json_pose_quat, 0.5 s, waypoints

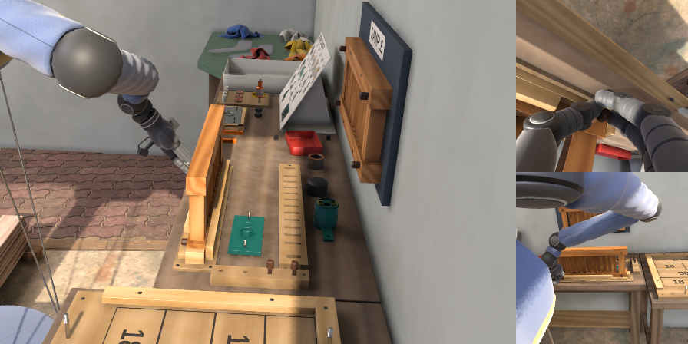R 672 66 12, 54 26 -80, -54 83 -10, 0, tips 0 -10 175, 15 0 174, -15 16 178. Base. Camera 909 -1468 698, -3 91 -41, 100 5 4
{"arm": {"position": [0.672, 0.066, 0.012], "rotation": [0.315, -0.284, 0.904, 0.045], "gripper": 0.000, "thumb": [0.000, -0.010, 0.175], "index": [0.015, 0.000, 0.174], "middle": [-0.015, 0.016, 0.178]}, "base": [0.000, 0.000, 0.000]}

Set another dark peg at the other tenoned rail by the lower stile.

{"arm": {"position": [0.674, 0.066, 0.013], "rotation": [0.313, -0.271, 0.909, 0.045], "gripper": 0.019, "thumb": [0.000, -0.024, 0.176], "index": [0.015, 0.017, 0.176], "middle": [-0.015, 0.026, 0.178]}}
